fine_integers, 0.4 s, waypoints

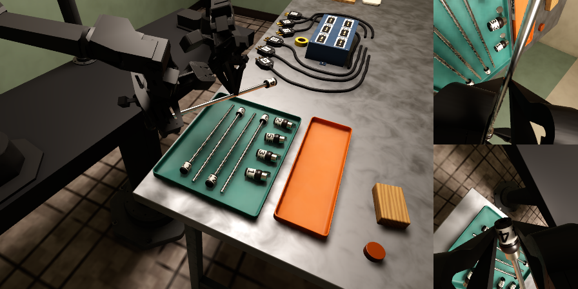R 386 -231 178, -36 15 -92, -84 38 39, 22. L 462 -37 177, 56 -54 -63, 61 -25 75, 9. Camera 754 -538 587, -39 58 -72, 82 57 2
38640,-23093,17810,15653,-24170,-4837,2213,46235,-3674,17706,19649,11441,2964,947

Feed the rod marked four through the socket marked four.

39214,-21525,17782,15655,-24149,-4821,1213,45209,-5783,17782,19655,11432,2962,0
